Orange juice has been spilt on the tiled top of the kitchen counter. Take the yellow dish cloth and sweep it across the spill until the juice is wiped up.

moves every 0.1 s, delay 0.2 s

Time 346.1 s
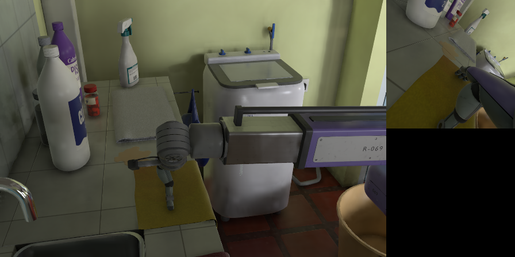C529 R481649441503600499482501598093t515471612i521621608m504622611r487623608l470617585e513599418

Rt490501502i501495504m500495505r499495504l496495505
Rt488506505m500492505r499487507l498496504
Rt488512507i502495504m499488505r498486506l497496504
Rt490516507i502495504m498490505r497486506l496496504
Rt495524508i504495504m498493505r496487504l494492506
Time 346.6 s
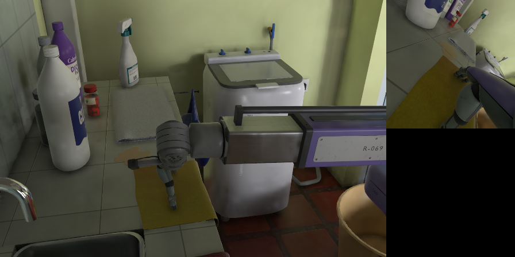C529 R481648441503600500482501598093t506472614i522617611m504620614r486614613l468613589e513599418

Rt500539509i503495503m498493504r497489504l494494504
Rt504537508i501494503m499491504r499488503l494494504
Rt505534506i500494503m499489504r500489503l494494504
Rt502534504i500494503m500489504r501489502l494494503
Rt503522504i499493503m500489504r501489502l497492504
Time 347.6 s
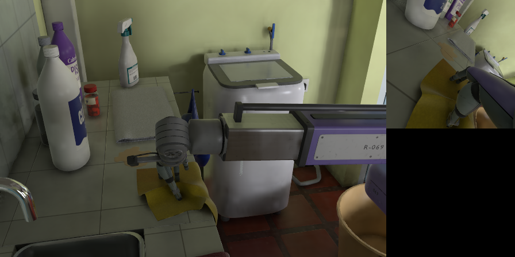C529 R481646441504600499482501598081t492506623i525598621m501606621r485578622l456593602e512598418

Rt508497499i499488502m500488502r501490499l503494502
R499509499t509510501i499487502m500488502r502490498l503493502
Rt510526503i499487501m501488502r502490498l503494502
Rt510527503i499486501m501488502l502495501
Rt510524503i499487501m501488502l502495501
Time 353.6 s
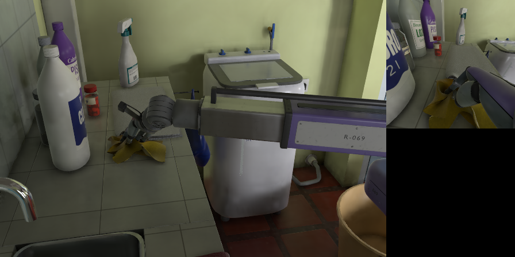C529 R447643490442581501502500600000t505560615i522554621m504580622r487566620l472565608e503604458

R512502463
R509501456
R504502462
R499502474
R494501487
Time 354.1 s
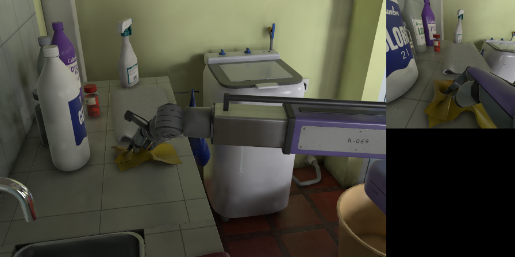C529 R454643475443582502503499600000t505560615i522554621m504580622r487567620l472565608e509604447

R491502496
R490502510
R490502524
R491501536500499501500
R492501542500499502500
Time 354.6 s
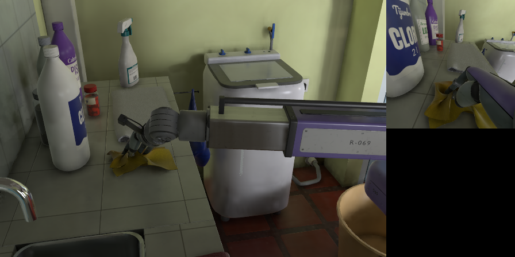C529 R450643473444583502503500600000t505560615i522554621m504580622r487566620l472565608e506604442

R499502537
R507502528
R514502515500501500500
R518502503
R519502488500500499500
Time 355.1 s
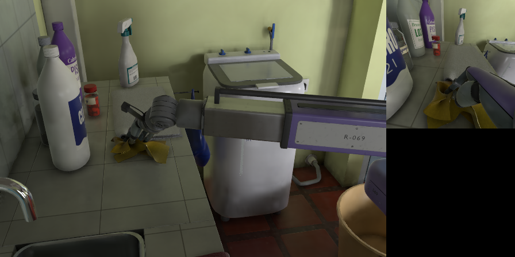C529 R449643491443582501502500600000t505560615i522554621m504580622r487566620l472565608e505604458

R516502473
R512502461499500499500
R510501455499500499500
R510502453
R511502453499500499500
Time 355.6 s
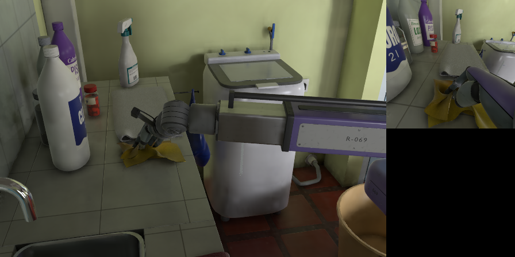C529 R457643479444583501502500600000t505560615i522554621m504580622r487567620l472565608e512604450

R513502454499500498500
R516502454
R517502455499500499500
R517501456499500499500
R516501458
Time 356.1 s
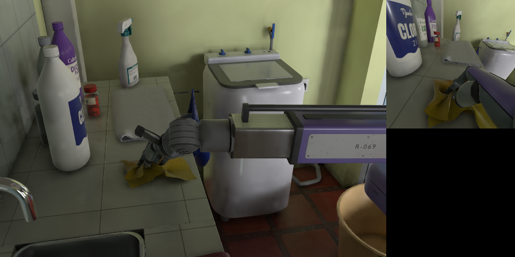C529 R464643456445584502502499600000t505560615i522554621m504580622r487567620l472565608e518604431

R514502462499500499500
R512501469
R509501476
R506501485
hold
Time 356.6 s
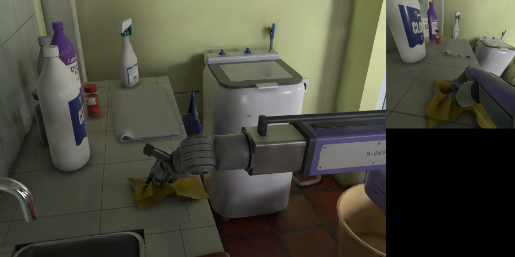C529 R472643437447585502502499600000t505560615i522554621m504580622r487567620l472565608e525604414

hold
hold
R500500499t513515491i498483493m501497500r501495499l500502500
R500498499t510489506i500505501m500507501r500508501l499514499
R500496499t507454511i500536502m500520501r500524502l497528495
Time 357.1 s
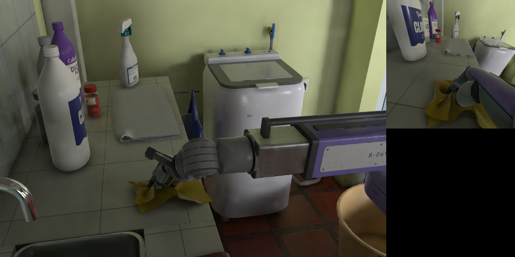C529 R473643434447585502502499600000t505560615i522554621m504580622r487567620l472565608e526603411

R501494500t507437508i500546499m500525499r500537499l499529493
R503489501t507436499i498544494m500519498r501526498l501523491
R505484501t504463495i498521495r501515497
R510476500t502485496i499508497r500508498
R514467500t501497499l500503498
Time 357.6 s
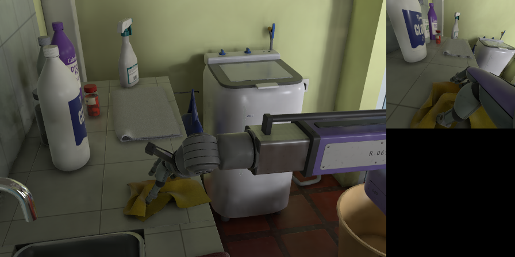C529 R473639434447585501502500600093t515495623i522602620m504605622r488601620l471600600e527601411

R519459500t499500500
R521454500
R521453499
R519456499
R516465500
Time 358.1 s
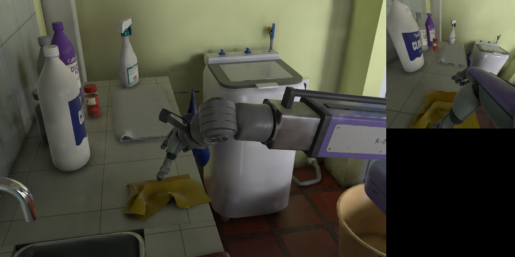C529 R482619434447585501502500600093t515488621i521605618m504607622r488608619l472604597e534586411

R512474501
R506486501
R502495501
hold
hold
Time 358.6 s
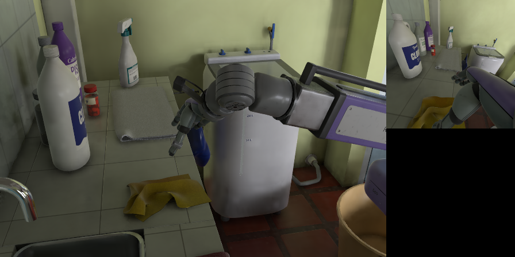C529 R488605433447585501502500600093t515488621i521605618m504607622r488608619l472604597e540573411

hold
hold
hold
hold
hold
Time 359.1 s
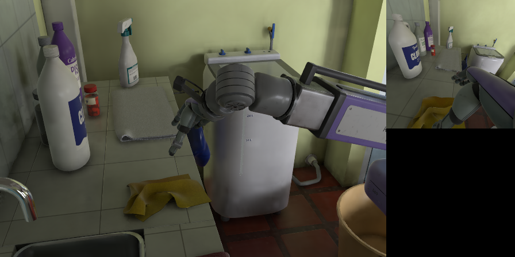C529 R488605434447585501502500600093t515488621i521605618m504607622r488608619l472604597e540573411

hold
hold
hold
hold
hold
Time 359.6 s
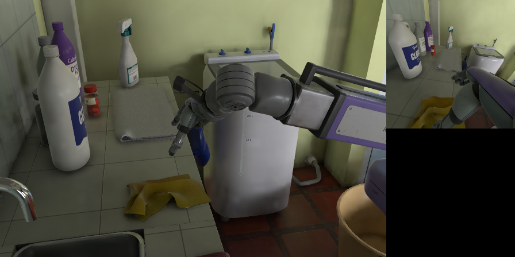C529 R488605434447585501502500600093t515488621i521605618m504607622r488608619l472604597e540573411

hold
hold
hold
hold
hold
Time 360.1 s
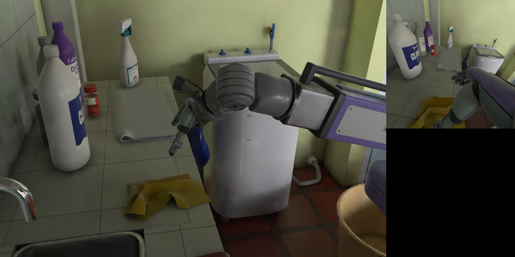C529 R488605434447585501502500600093t515488621i521605618m504607622r488608619l472604597e540573411

done
